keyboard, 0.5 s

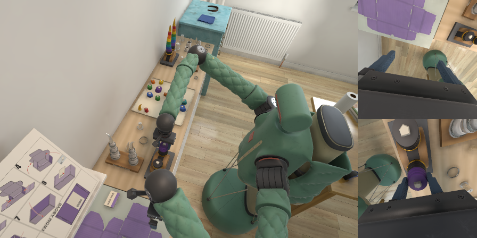R 14 960 593, 0 100 0, -96 0 28, 47. L 6 753 213, 0 100 0, 23 0 97, 110. Base. Camera 1102, 8 77 63, 100 -10 0

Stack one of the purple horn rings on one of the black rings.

R> r3 z16
